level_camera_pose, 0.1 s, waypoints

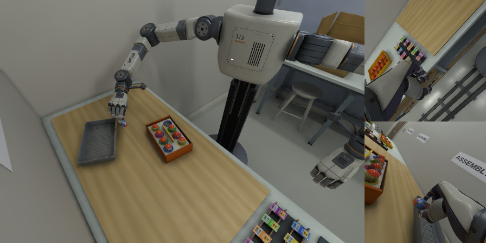R -277 583 567, -9 83 -56, 13 -54 -83, 15, tips 15 25 124, 15 67 125, 6 45 65, -10 42 58, -22 41 53. L 491 549 294, 28 95 15, 83 -31 46, 18, tips 15 -30 124, 21 -63 126, 4 -63 125, -13 -64 122, -28 -66 109. Base. Camera 688, 1 71 70, 100 -2 0
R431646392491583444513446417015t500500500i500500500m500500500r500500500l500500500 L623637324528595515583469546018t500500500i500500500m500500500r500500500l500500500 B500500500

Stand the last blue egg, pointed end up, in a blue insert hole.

R445645394483573434547447430001t501508499i501493499r501499501l501499502 L623637324527595515583469546018m500501500 B500499500
